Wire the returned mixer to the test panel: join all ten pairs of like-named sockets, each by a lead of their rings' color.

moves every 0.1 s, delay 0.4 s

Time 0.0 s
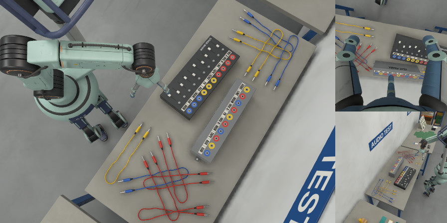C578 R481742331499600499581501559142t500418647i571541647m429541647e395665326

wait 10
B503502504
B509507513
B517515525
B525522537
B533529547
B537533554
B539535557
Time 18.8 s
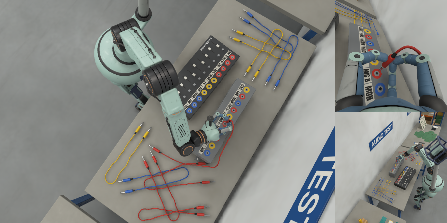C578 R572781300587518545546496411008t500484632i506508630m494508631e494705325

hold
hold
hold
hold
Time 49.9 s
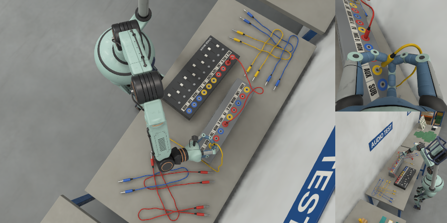C578 R554784273593525528531492405008t500483631i507507629m493506631e482708317

R502504501
R502505501499500499500
R501505501
R501505500
R500505500
R500505500
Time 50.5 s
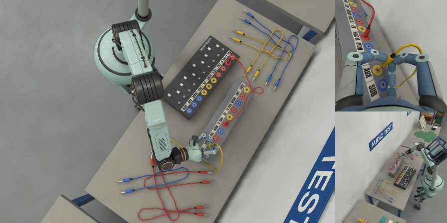C578 R555785273593524528530491405008t500483631i507507629m493506631e483709317

R500506500
R500505500
hold
R500501500
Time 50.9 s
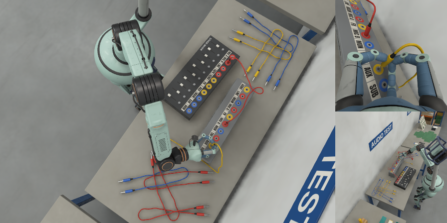C578 R555787273593524527530490405008t500483631i507507629m493506631e483711316

hold
hold
hold
R500501499498500508500t500520486i492483487m505484489
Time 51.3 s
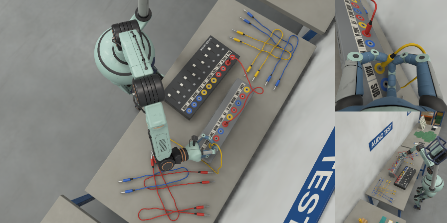C578 R555789273593524527530490405008t500483631i507507629m493506631e483712316

R500501499495500517500t500521484i490482484m508483486
R500501500494500521500i489482483m509482485
R500503500494500521500
R499505499495500521500i490481483m508482485
R499509499495500521500
R499514498495500517500t500524484i480487480m520486478
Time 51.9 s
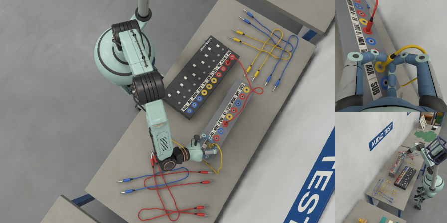C578 R555789273590535526532490406008t500483632i507507629m493506631e484708318

R500517499496500513500
R501519500
R502519500499500503500t500524483m519484478
R502514500i479485479
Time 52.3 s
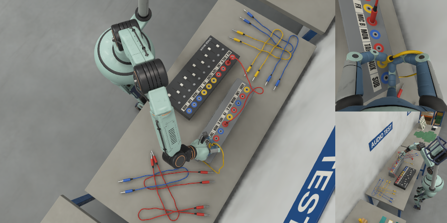C578 R554791273575563523535492407008t500482632i507505629m494506630e486700325

hold
hold
Rt500523484
R501511499t500522485i480486480m519486479
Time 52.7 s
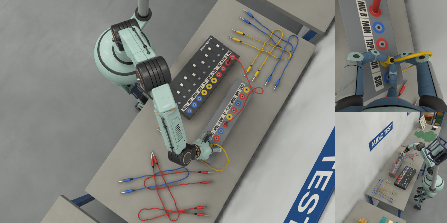C578 R554796273567571520535493407008t500484632i508507629m496508630e488700326

R500506500t500515490i487490488m511490487
R498501500t500502498i501498498m496499498
Rt500493502i511504503m486505503
R497498499t500492502i514504504m486505503
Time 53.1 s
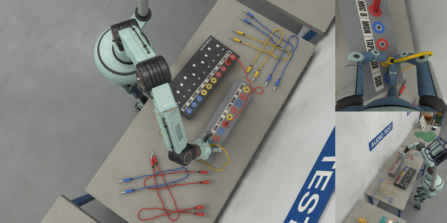C578 R554796273566572520535493407008t500484632i508507630m496508630e488700326

R490483496t500493501i514504503m487503503
R482467494t500497500i510503502m489502503
R474454493500502501500t500500499i505502501m496500501
R468449496501504504500
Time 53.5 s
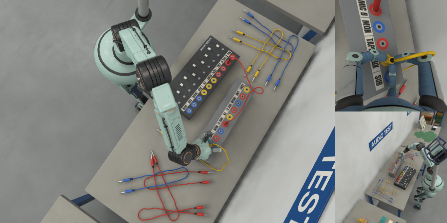C578 R554796273566572520536493407017t500480632i513509631m490510630e488699327

R463449502502507509500i498500500m501499500
R460457507503511514500i496499499
R461480513506516519500
R463505516509520523500
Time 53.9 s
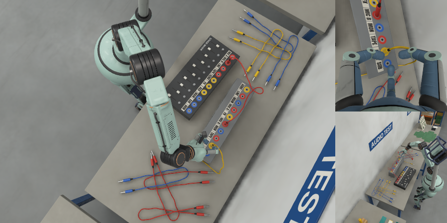C578 R545780270566573518533494406035t500476633i524513633m479512633e483693330

R465527516510522524500
R466542516511522524500
R465547516510522525500
R462548517508522526500
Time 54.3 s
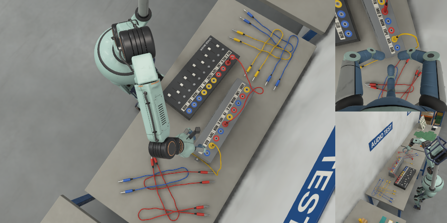C578 R527767274550586512514505401032t500476632i521512633m479511633e476680343

R461547519505522527500
R461546519502522526500
R466544516500518522500
R472542513499514518500
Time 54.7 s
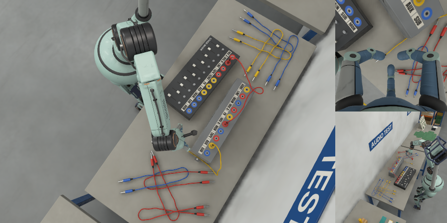C578 R510784281520597513477517404031t500476632i520512632m480511633e477679345

R484534508499508511500
R493525504499503505500
R498513501
hold
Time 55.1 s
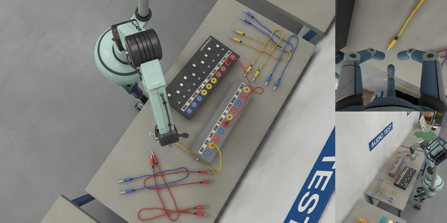C578 R493804288490599513445506416031t500477632i520512632m480511633e481682341

R500500500
hold
R501502499500500501500
R504508496500500505500
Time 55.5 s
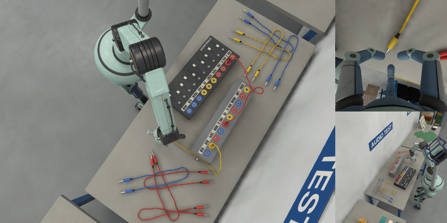C578 R490813289483598513441500419031t500476632i520512632m480511633e483687337

R507514494500499509500
R507520495501499509500
R505522496501500506500
R502518498500500503500
R501513499
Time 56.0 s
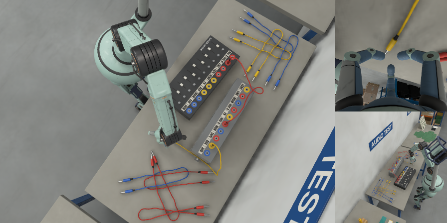C578 R491815288478597513441497419031t500477632i520512632m480511633e485688336

hold
hold
R499503501i502500503m502499500
Rt500504500i499498502m505497499
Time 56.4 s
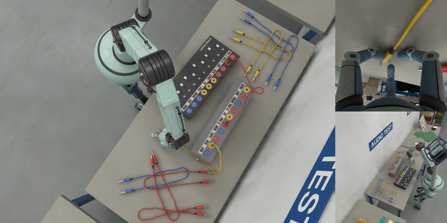C578 R493823287470595513442493419031t500476632i520512632m480511633e490696330

R499504502
R499504502t500504500i499498502m505498499
R499505502t500504500i499498502m504498500
Rm504498500
R499505502t500499500i499498502m504497500
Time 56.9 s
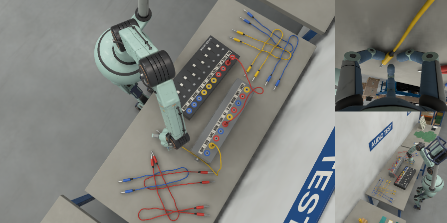C578 R493824286471595512442493419027t500477632i517511630m481510633e491697330

Rm504497500
Ri499498503m500499500
hold
Rt500505498i497496498m508495494
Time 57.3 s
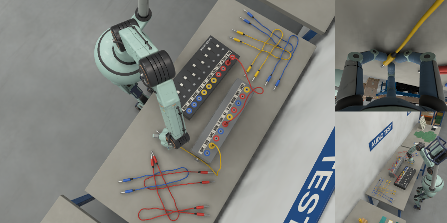C578 R493824286471595512442492419018t500482632i514510630m486509633e491697330

Rt500511494i491493492m516490487
Rt500516490i486489486m520488482
Ri489490490m514488486
Rt500515492i488490491m513487488
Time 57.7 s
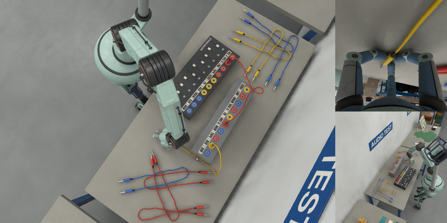C578 R493824286471595512442492419016t500481632i511509631m488508633e491697330

Ri488490490m512486488
Ri488489489m512486487
hold
R499500501
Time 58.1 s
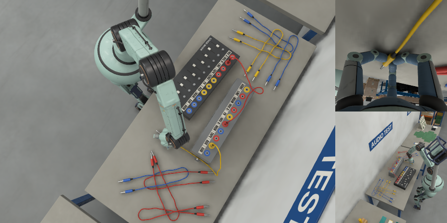C578 R493824287471595512442492419009t500483630i508508628m495507630e491697330

R500486502501500500500
R502467503502499498500t500515491m511485486
R506451508504497494500t500511493i492492492m507487491
R510444515506494490500t500511494m506487491
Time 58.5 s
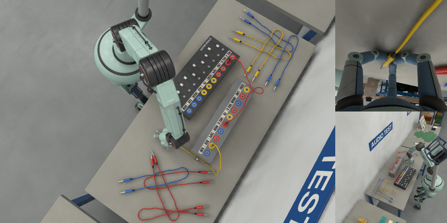C578 R493824287471595512442492419008t500484631i508508629m495507631e491697330

R516447524509490483500t500513492i490491490m508486489
R522454530511486477500t500514491i488490488m510484487
R526465531510485474500t500515490
R529474532510484471500
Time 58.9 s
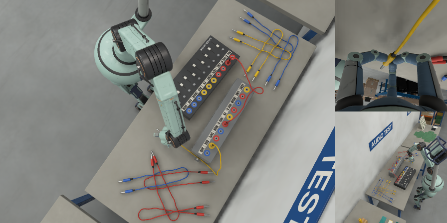C578 R494811288475596514444497417008t500483631i508507629m495507631e488689336

R529482531509484470500t500515491
R529487530507485470500
R531489530505486469500
R531491530503488468500i488490487m509483487
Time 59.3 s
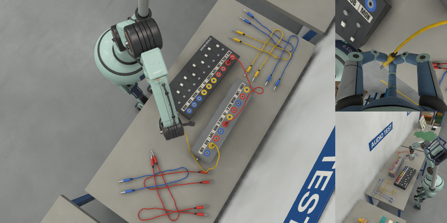C578 R504792301501597525463523410008t500483631i508507629m495507631e480677349

R531492529501489467500
R531493529499491467500
R532494530497494467500
R534496530494496466500
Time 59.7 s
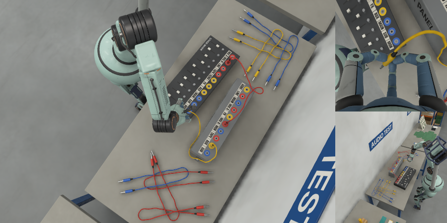C578 R518785315534585539499542409008t500483631i508507629m495507631e477674353

R534500531491498467500
R532508529489500469500t500515490m508482488
R525525522489503477500
R517539516491504484500i488491488
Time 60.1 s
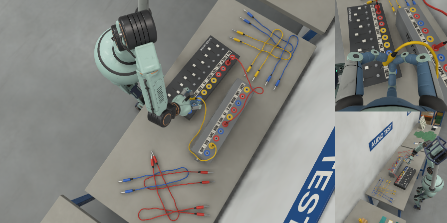C578 R532780328565561545531533411008t500483631i508507629m495507631e477674353

R508537509495502492500
R502528504498501497500
R499515502t500513491i490492490m505482490
Rt500511493i493494493m502484493
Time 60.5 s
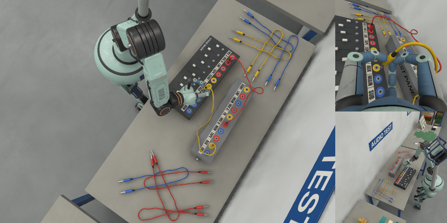C578 R546784340586534538540504408008t500483631i508507629m495507631e484681345

Rm502485493
Rt500512493
Rt500513492i495493494m504486492
hold
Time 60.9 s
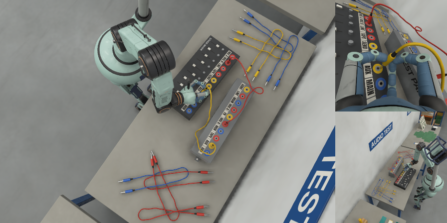C578 R548795342589529535538497407008t500483631i508507629m495507631e491692335

R501500500499500500500
R502502501495500498500
R503504502491500496500i497492495
R502505502492500496500
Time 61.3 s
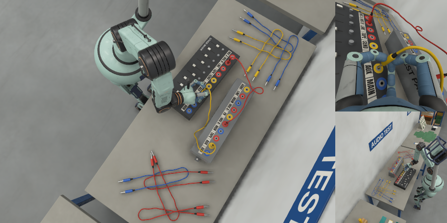C578 R548796342589529535538497407008t500483631i506508629m493505632e491692335

R500505501
R499505500
R500505500
R500505500
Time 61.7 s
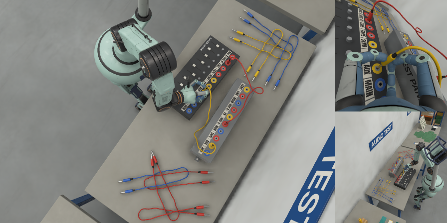C578 R549797343590529533537487408008t500483632i506508629m493505632e492692335

R500505500
R500504500
R500502500t500514491i497491495m505487493
hold
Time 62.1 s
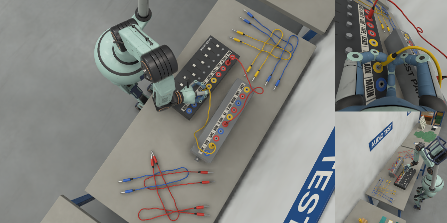C578 R549799343590528532537485408008t500483631i506508629m493505632e493695334

hold
R500500500497500508500t500516490i495489493m507486491
R500500500494500516500t500517488i493488491m509485489
R500501501493500520500t500519486i492487489m511484486
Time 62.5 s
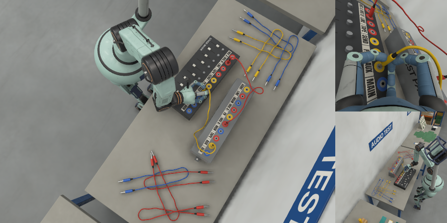C578 R549800343590528532537486408008t500483632i506508629m493505632e493696332

R500503500494500520500t500521484i490486487m513483483
R499505500494500520500t500522485i483486482m523485474
R498507500493500520500t500523484i482485481m524484472
R498511500494500517500
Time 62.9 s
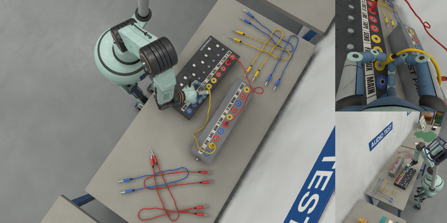C578 R549801343585543530540486409008t500482632i506508629m493505632e492690338

R500514499495500512500t500523484i481484479
R500517500497500507500m522483474
R501518500
R501513500
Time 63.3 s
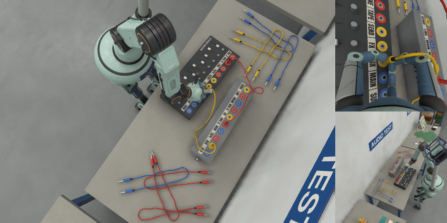C578 R549804343569568525543489410007t500483632i506508630m495506632e490680352

R500508501
hold
hold
R499504500t500521485i482486482m519486479
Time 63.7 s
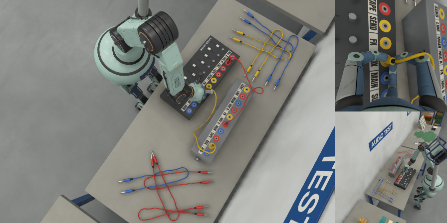C578 R548808343564574523544490411007t500484633i507507630m497506630e492680353

R498501500t500511493i493493492m506493491
R498500500t500498498i507501501m490502500
R498498499t500493500i513504503m484506502
R494485495500500499500t500492500i514505503m483506502
R488469490500500498500i513504503m484505504
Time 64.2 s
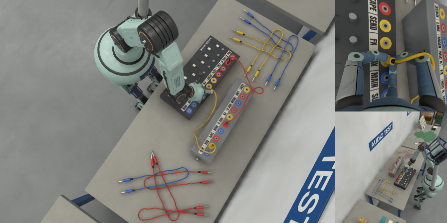C578 R548808343563574523544490411007t500484633i507507630m497507630e492680354

R482456485499500498500t500499500i509503501m493501501
R477450481498500498500m499499500
R472450476497501500500m502499500
R469455472496502502500i497499500m502499500
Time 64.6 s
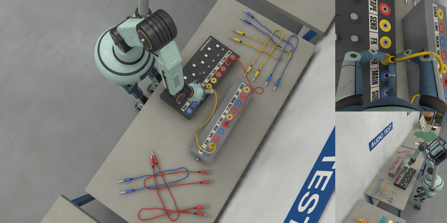C578 R547805342563574522544490411025t500478632i517510632m485511631e490678355

R467460466495503504500i495498500
R466466461494504505500
R466475456495505507500
R467484452497505508500
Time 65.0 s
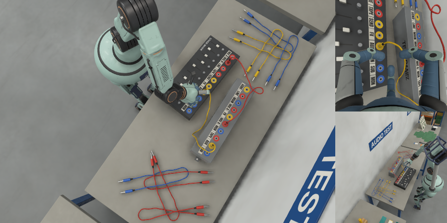C578 R537785334565573520543486411035t500477632i525513633m479512633e475668368

R466497448499505509500
R466509448502504510500
R467519450504504511500
R467526451506504512500
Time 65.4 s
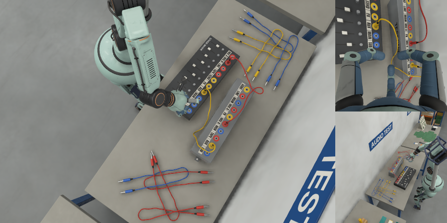C578 R523770317561579510538481410031t500477632i521511633m480512633e468665375

R468530454506503511500
R468533456505502511500
R466534456504502511500
R466532456503502512500
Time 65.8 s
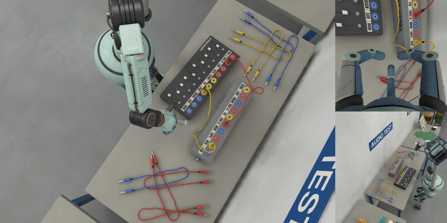C578 R508772295550587508535488407031t500477632i520511633m480512633e469669361

R465529455502502513500
R466525454500502512500
R465522452499502513500
R464519451498503514500
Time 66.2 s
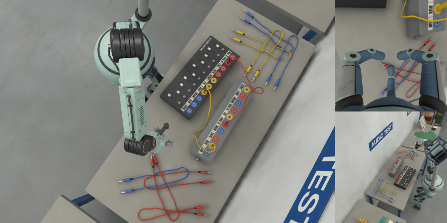C578 R494785275535593514532502405031t500477632i520511633m480512633e468680340

R465517452496503514500
R465516451494503514500
R465514451493504515500
R464515452493504515500
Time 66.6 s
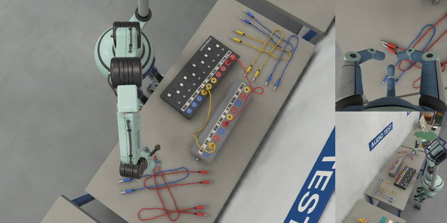C578 R478796255518597514529509405031t500477632i520511633m480512633e466695323

R466518458493504514500
R472521466493504512500
R482522477494503508500
R490521488496501505500
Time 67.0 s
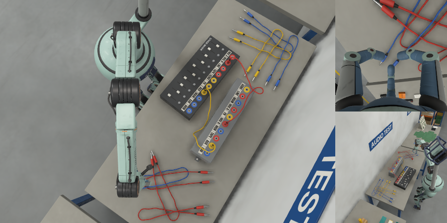C578 R462802233498600507522507403031t500477632i520511633m480512633e463711311

R496514496
hold
hold
hold
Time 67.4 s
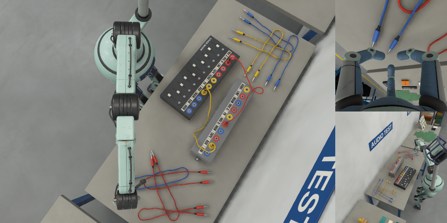C578 R450809218482598498515501401031t500477632i520511633m480512633e461729304

R505508500500499500500
R509516500500497501500
R508520501500497501500
R505521500500497500500
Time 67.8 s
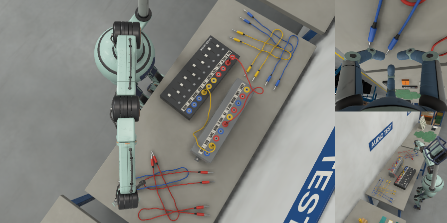C578 R449813217480598497516500401031t500477632i520511633m480512633e461731303

R502519500
R501514500
R500507500
hold
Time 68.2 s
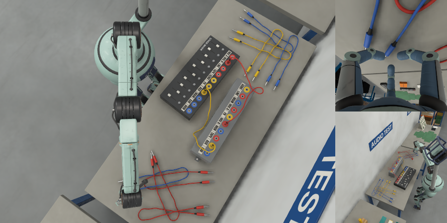C578 R452818217479598496519500402031t500477632i520511633m480512633e462733303

hold
Rt500504500i497498501m504498500
hold
R499503501t500504500m504497500
